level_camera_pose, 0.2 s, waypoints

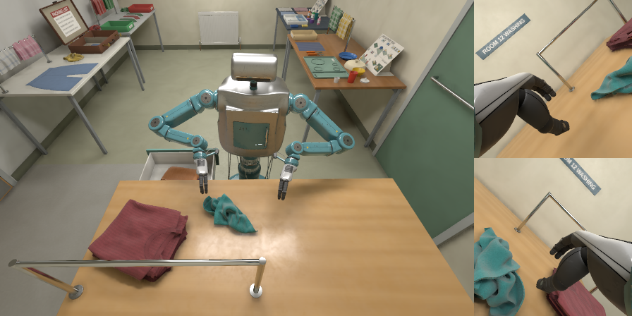R -157 836 613, 5 87 -49, 9 -49 -86, 60, tips 15 9 125, 21 84 125, 4 85 125. L 201 837 579, -15 87 -48, 27 50 82, 60, tips 15 -9 124, 21 -84 125, 4 -84 125. Base. Camera 1793, 0 72 70, 100 1 0
R461709403505587451509451414060t500500500i500500500m500500500 L550709395485587452527550582060t500500500i500500500m500500500 B500500500

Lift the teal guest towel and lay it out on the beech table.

Rt500499500 L550710393482586452530551581059t500499500i500501500
